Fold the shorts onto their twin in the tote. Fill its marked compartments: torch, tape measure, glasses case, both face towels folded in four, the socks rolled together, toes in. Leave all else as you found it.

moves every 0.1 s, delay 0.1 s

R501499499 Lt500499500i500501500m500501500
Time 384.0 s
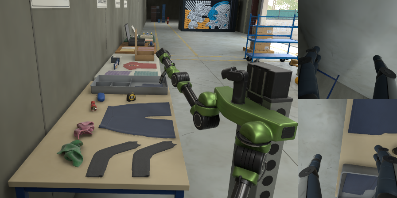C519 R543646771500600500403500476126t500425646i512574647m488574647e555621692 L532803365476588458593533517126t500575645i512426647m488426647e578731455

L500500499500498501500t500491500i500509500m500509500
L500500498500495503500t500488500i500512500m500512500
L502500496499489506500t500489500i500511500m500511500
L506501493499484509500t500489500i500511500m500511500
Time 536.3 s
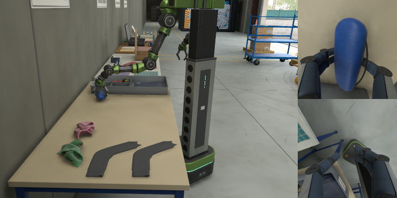C519 R589632953500600500597500476036t500473646i512526647m488526647e627624880 L402682778500600500401500489039t500525643i512469646m488469646e502617805

Lt500487498i500516497m500517497
Lt500488498i500515497m500516497
Lt500490498i500509498m500511498
Lt500491498i500508498m500509498
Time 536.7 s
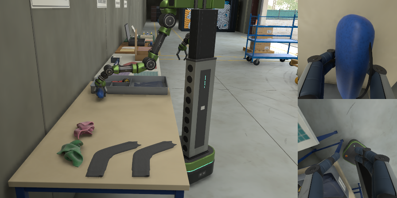C519 R589632953500600500597500476036t500473646i512526647m488526647e627624880 L402682778500600500401500489012t500514641i512484643m488485643e502617805

L502497500t500492499i500507499m500507499
L502493500t500494499i500507499m500506499
L502487500t500495499i500507499m500506499
L501479501500501500500t500494499i500507499m500507499
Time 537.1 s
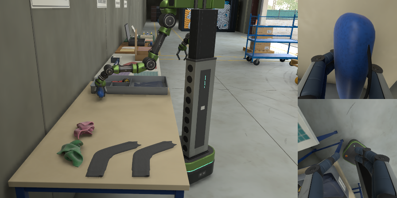C519 R589632953500600500597500476036t500473646i512526647m488526647e627624880 L402681778500600500401500489000t500507640i512490642m488491643e502617805

L501473501
L501468502500502500500t500493498i500506499m500506499
L501466503500503500500t500492497i500506498m500506498
L501465508500506500500t500492497i500507498m500506498
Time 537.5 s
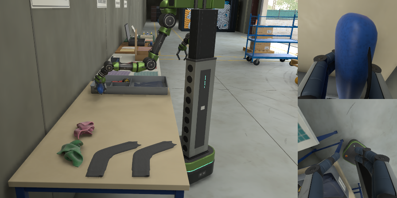C519 R589632953500600500597500476036t500473646i512526647m488526647e627624880 L402673779500600500400500491000t500506641i512493643m488494643e503617805

L500467512500508500500t500492497m500507498
L500476512t500492497
Lt500491496i500507497
Lm500507498
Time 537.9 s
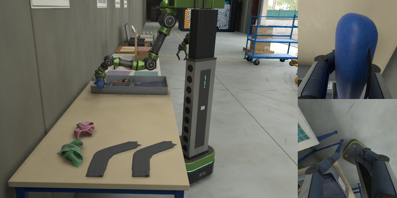C519 R589632953500600500597500476036t500473646i512526647m488526647e627624880 L402664782500600500400500498000t500505642i512494643m488494643e503617805

Li500508497
Lm500508497
hold
L501495506500502500500
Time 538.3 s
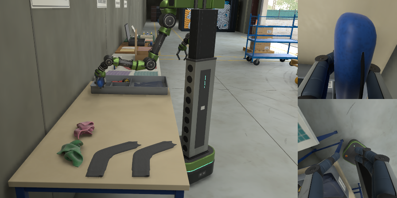C519 R589632953500600500597500476036t500473646i512526647m488526647e627624880 L402663782500600500400500498000t500504642i512496643m488496644e503617806

L499488518500505500500
L498483530500508500500i500507497
L496482538500510501500
L497485542501511500500
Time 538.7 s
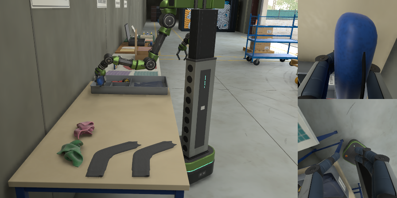C519 R589632953500600500597500476036t500473646i512526647m488526647e627624880 L402660788500600500400500504000t500504642i512496643m488496644e503617807

L496489545501511500500t500492497
L496493548501512500500
L495496552500512500500
L495498556500513500500t500491496i500508497
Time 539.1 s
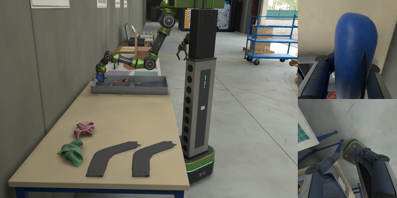C519 R589632953500600500597500476036t500473646i512526647m488526647e627624880 L401657803500600500401500517000t500504642i512496643m488496644e502617810

L496499558500513500500
L496499559501514500500m500507497
L495498559501514500500
L495498559501513501500
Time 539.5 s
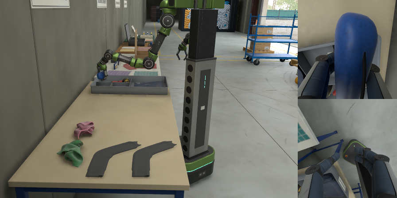C519 R589632953500600500597500476036t500473646i512526647m488526647e627624880 L400657822500600500405501532000t500504642i512496643m488496644e501617815

L495498559500513501500i500509496
L495499559500513500500
L495498559500513500500
L496499559501513500500
